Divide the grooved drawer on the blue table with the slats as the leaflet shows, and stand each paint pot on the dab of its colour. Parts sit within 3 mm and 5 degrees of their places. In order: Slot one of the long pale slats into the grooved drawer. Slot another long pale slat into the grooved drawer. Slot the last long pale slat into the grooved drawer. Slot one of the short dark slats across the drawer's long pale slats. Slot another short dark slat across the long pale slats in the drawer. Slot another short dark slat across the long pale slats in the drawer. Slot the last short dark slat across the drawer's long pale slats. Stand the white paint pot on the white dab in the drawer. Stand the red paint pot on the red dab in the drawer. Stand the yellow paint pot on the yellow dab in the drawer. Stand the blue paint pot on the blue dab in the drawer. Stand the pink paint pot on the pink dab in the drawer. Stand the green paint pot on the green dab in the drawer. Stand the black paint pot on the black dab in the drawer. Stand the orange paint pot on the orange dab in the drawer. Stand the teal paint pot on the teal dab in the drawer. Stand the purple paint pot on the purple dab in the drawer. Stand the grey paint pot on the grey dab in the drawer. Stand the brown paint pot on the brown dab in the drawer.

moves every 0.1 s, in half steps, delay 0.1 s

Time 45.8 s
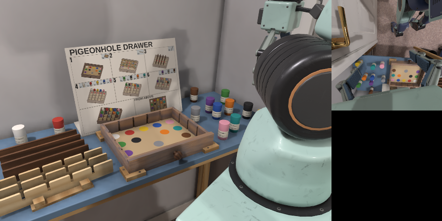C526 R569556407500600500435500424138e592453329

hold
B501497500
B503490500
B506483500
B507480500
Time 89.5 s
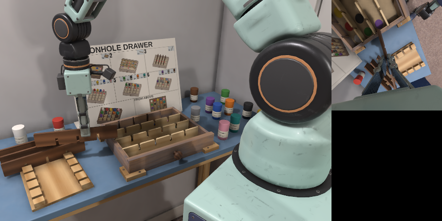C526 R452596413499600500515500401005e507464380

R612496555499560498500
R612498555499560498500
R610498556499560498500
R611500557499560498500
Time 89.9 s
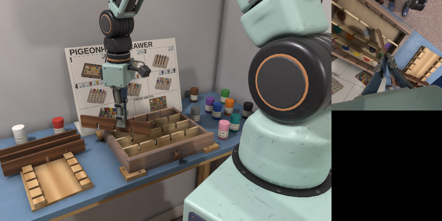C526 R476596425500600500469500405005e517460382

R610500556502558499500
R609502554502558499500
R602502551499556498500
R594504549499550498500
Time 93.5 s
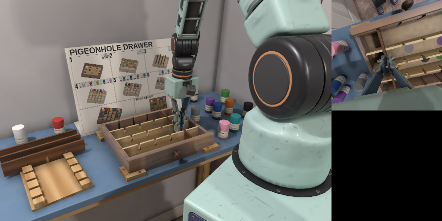C526 R515613444500600501414500448005e526470397

hold
R500504500499500498518
hold
hold
hold
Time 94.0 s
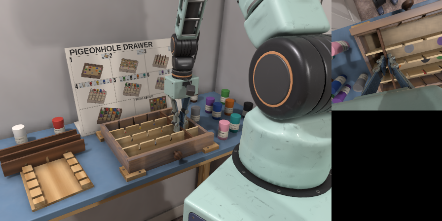C526 R515614444500600500414500448020e526470397

hold
hold
R500494500
R500482500
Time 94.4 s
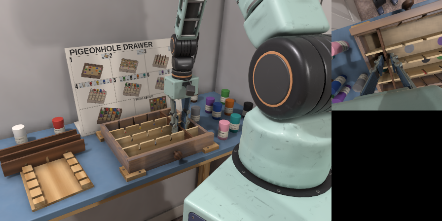C526 R515613444500600500414500448024e526470397

R497460499
R493438497500498500500
R475426489500488500500
R447432478500472500500
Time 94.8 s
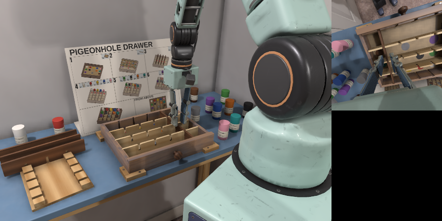C526 R513601443500600501416500445024e527462390

R419450469500458500500
R400474462500450500500
R391490458500446500500
R388496457497444499500
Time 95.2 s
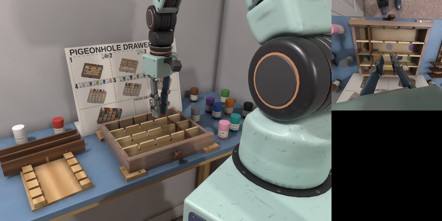C526 R492593435500600501441501419024e521459383

R387500458498442501500
R388502457500444500500
R388500457500444500500
R390500456498444501500
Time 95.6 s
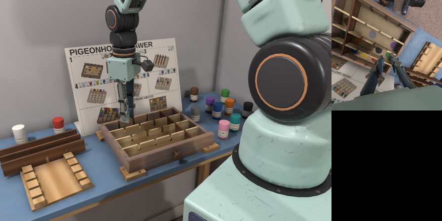C526 R467593426501600501481501402024e512462382

R388500457499444503500
R388500457499444503500
R388500457498444501500
R388502457500444500500
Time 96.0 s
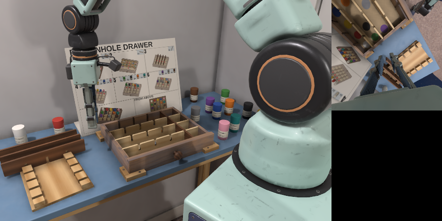C526 R443593417501600500524499403024e502469382

R397508459501448502500
R409514464499454503500
R434522474499466503500
R463530485501480502500
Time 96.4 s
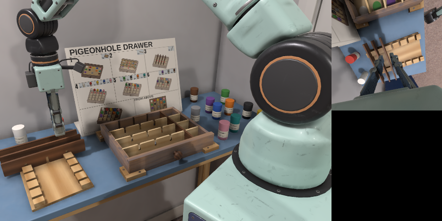C526 R423596409501600499555499417024e491479382

R485528495501492502500
R496518498
R500508500
R501504502
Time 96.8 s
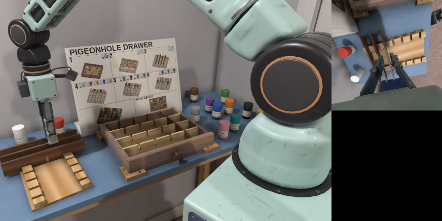C526 R421600408500600500558500419024e489482382

R501502502
hold
hold
R500510500
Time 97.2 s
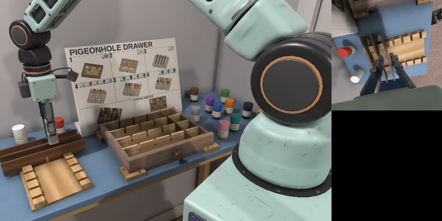C526 R421601408500600500558500419024e489482382

R500524500
R500540500
R502546499
R500538500
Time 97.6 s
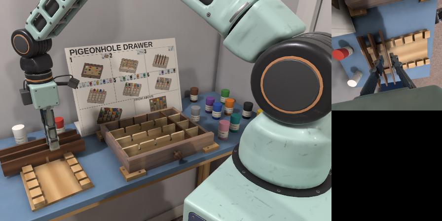C526 R421608408500600500558500419024e487486384

R500526500500500500490
R500514500
R500508500
hold
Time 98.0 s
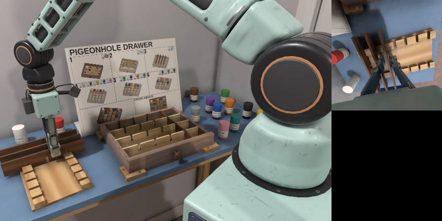C526 R421612408500600500558500418014e486488384

hold
R500498500500500500486
hold
R500500500
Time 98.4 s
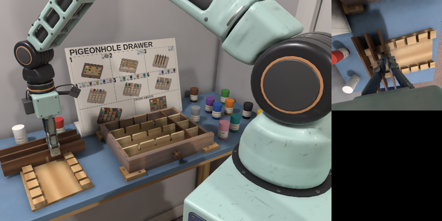C526 R421612408500600500558500418006e486488384

hold
hold
hold
hold
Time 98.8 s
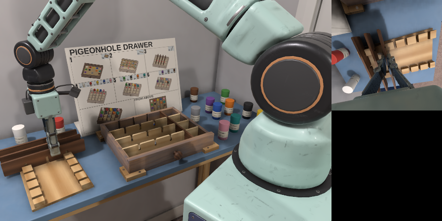C526 R421612408500600500558500418005e486488384

hold
R500488500
R500472500
R500450500
R500438500
